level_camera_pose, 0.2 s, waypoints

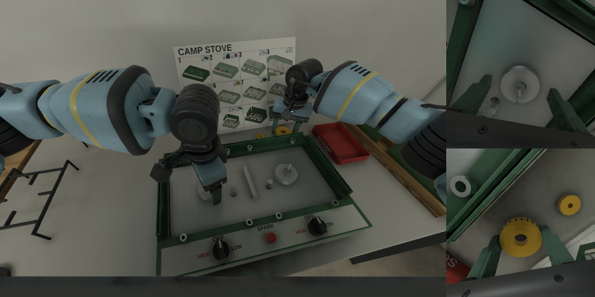R 217 424 447, 1 100 1, -95 1 30, 57. L -37 370 206, 2 100 -1, -46 2 89, 82. Base. Head 0 49. Camera 1320, 0 76 65, 100 0 0
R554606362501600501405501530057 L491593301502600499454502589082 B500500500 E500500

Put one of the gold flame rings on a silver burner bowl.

R554595360501600501405501530047 L485584303502600499455501589082 E501500
